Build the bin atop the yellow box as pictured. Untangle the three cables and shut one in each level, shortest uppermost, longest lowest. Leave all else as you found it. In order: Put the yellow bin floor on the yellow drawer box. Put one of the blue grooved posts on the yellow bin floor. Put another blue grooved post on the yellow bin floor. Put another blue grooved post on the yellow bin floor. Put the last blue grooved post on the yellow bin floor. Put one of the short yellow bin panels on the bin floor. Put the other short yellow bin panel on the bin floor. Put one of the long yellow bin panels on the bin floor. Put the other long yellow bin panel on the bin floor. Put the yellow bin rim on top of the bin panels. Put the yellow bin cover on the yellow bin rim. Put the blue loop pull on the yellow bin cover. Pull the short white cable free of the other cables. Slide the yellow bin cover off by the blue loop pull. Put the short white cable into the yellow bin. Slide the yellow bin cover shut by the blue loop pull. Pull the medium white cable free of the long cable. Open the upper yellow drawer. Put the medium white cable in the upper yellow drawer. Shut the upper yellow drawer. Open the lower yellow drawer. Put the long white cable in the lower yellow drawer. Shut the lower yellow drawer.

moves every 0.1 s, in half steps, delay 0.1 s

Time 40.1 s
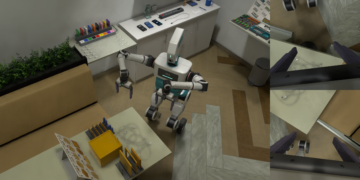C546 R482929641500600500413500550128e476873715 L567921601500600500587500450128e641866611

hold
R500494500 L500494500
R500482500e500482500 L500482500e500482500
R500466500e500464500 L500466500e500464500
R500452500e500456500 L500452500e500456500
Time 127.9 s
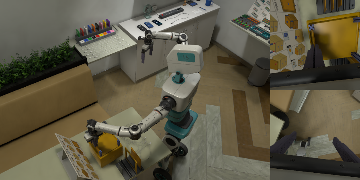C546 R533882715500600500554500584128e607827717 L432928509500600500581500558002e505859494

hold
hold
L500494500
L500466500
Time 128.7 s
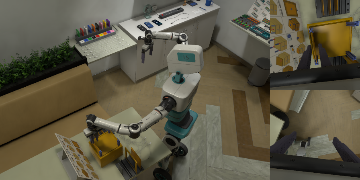C546 R533882715500600500554500584128e607827717 L430916517500600500581500558024e502855497

L481482606
L483496610499500501500
L485514607500500503500
L492538600501498504500e473498541
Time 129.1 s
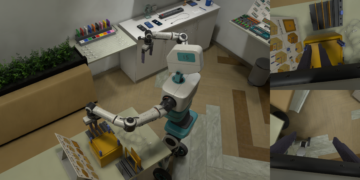C546 R533882715500600500554500584128e607827717 L427915538499600498582502557024e496853505

L500560591e477506537
L507578578503498500500e481512532
L511588571503498500500
L512592564503498500500
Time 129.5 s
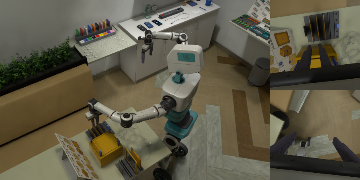C546 R533883715500600500555500584128e607827717 L427929556498600499581502559024e491854514

L515594561501500499500
L515594558501500499500
L515586555501500499500
L510554533501500499500
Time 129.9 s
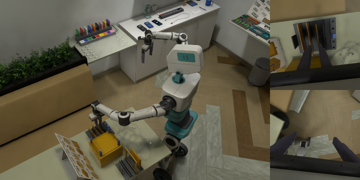C546 R533882715500600500554500584128e607827717 L430949570499600499581501559024e487860522

L503518511
hold
hold
hold
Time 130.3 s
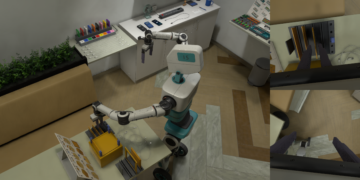C546 R533882715500600500554500584128e607827717 L431954572500600500581500559024e485863526

hold
L499516501
L499534501
L499546501
L500544500
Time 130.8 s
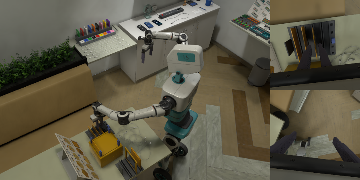C546 R533882715500600500554500584128e607827717 L431957573500600500581500559024e485865527

L500532500
L500520500
hold
hold
